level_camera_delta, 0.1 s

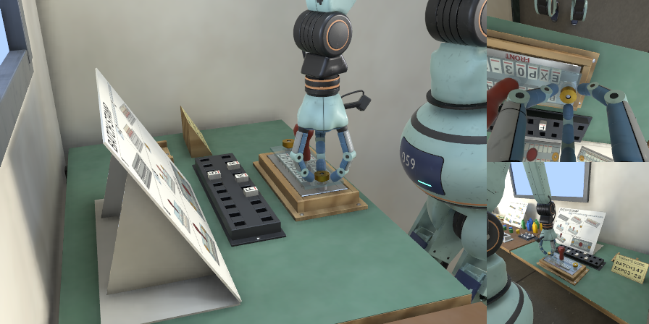R 121 420 959, -1 100 0, -7 0 -100, 35, tips 0 -25 146, 22 13 146, -22 13 146. Base. Camera 1307, -2 38 92, 100 5 0

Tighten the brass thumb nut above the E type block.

R500500501500500500499t500502500i498499500m502499500 B500500500
